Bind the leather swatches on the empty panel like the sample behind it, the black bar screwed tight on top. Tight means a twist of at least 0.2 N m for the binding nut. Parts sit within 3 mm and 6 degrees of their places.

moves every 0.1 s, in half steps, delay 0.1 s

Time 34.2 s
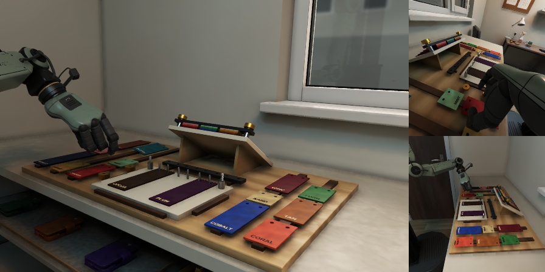C511 R436550457524593529579498439036t520518635i521594637m508552589r487548580e394499368

R416500562502498504500
R417500563
R423500557
R431504551
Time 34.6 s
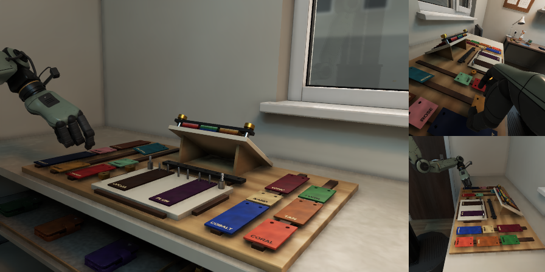C511 R417550470523593530580500440036t520518635i521594637m508552589r487548580e389496382

R446514540
R462522528
R480526514
R492524506
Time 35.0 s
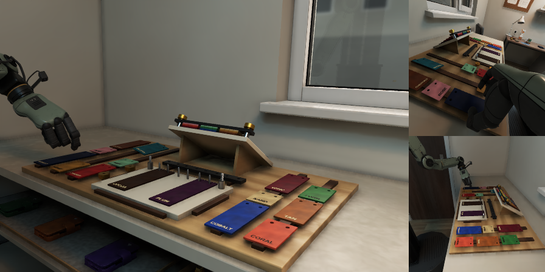C511 R407553478523593530580500440036t520518635i521594637m508552589r487548580e385492393

R499516501
R500508500
hold
hold
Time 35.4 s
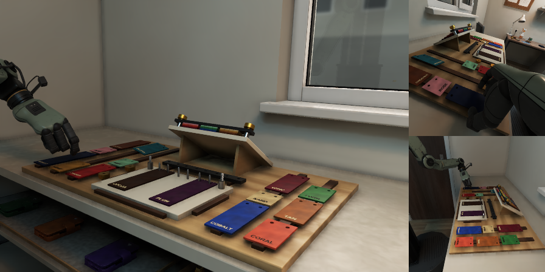C511 R406557479522593530580500440036t520518635i521594637m508552589r487548580e384491394

hold
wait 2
R501512501
R502524504501502499500
R502522504
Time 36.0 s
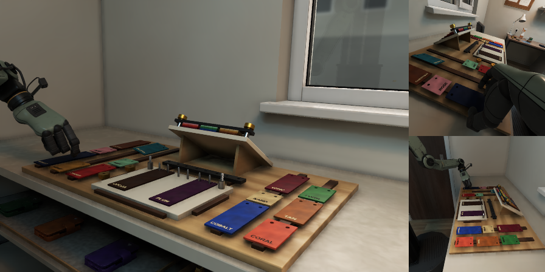C511 R406559479522593530580500440036t520518635i521594637m508552589r487548580e384491394

R501514501500500500500
R501510499
R501506499
R500502500
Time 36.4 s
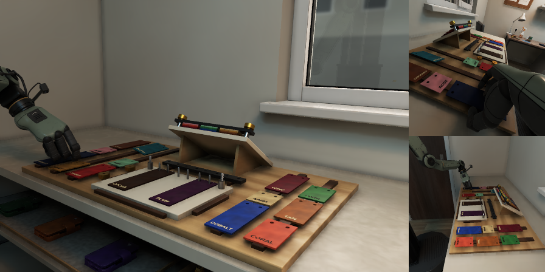C511 R407562479523593530579500439036t520518635i521594637m508552589r487548580e384490396

hold
Rt500502497i500498497
Rt501506493i501495493
Ri501495494
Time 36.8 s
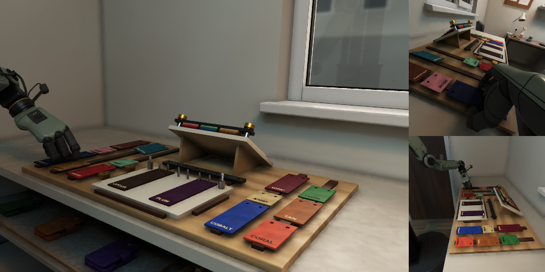C511 R407562479523593530579500439034t521519634i521593635m508552589r487548580e384490396

Rt501504497i501495497
Rt501502499
Rt500499503i500498500
Rt499502502i500497499m500500496r500500497
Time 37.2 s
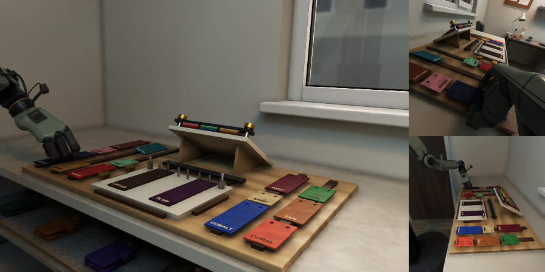C511 R407562479523593530579500439028t522523630i522590631m508552589r487548580e384490396

Rr500500496
Rt500504497i501496498m500500496
Rm500500496r500500497
Rm500500496r500500497
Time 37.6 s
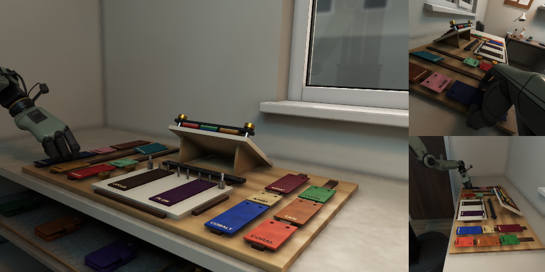C511 R407562479523593530579500439029t521523631i522589630m508553585r487548576e384490396

R500500500i500496499m500500496r500500497
Rm500500496r500501497
hold
R500492500m500501497r500501497
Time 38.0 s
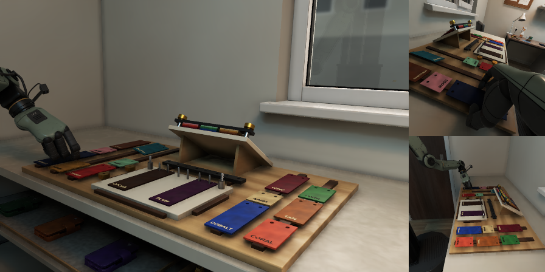C511 R407562479523593530579500439028t522523630i522590631m508553580r487549572e384490396

R500484500
R501472499
R505462494i501495499r500501499
R522456484
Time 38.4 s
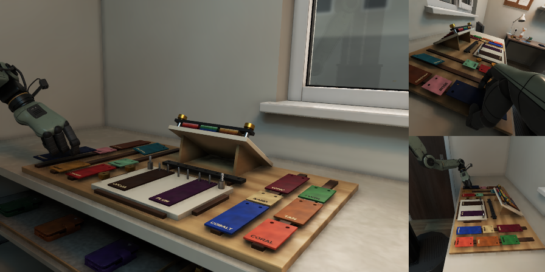C511 R407557479523593530579500439029t522523629i522590631m508554578r487550570e384491395

R541456472
R561474455
R576490444
R580500440
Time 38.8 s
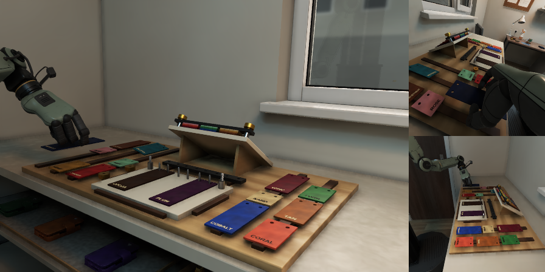C511 R417550471522593530580501439029t522524629i522590631m508554578r487551569e388494386

R580500440
R580500443
R580500443
R579502441
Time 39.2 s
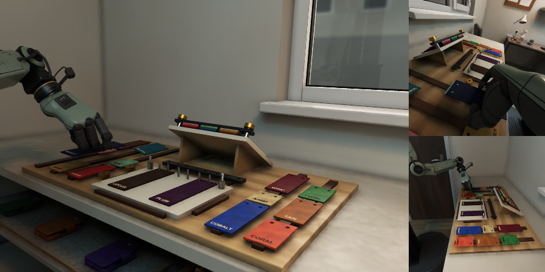C511 R435550458522593530580501440029t522524629i522590631m508554578r487551569e393498372

R580502440
R581500441
R580500443
R580500443
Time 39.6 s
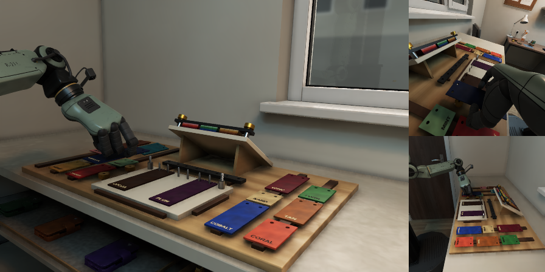C511 R453550445522593530580501440029t522524629i522590631m508554578r487551569e394500361

R579500441
R575500446
R566500452
R556500461
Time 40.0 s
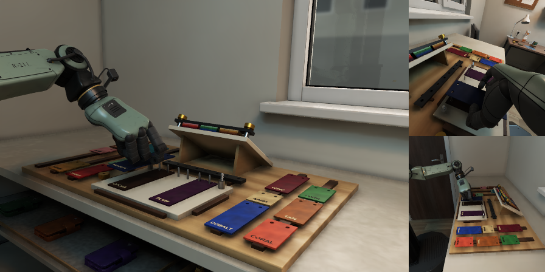C511 R470550433522593530580501440029t522524629i522590631m508554578r487551569e393500354

R545502467
R532502475
R522502484
R512502492
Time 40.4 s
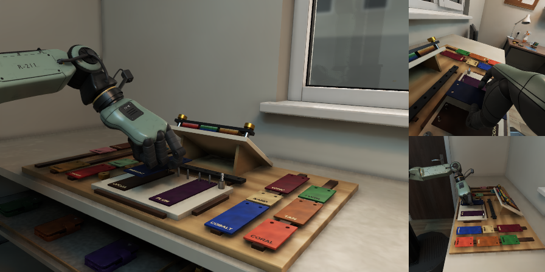C511 R478550426522593530580501439029t522524629i522590631m508554578r487551569e392500352

R507504495
hold
hold
hold
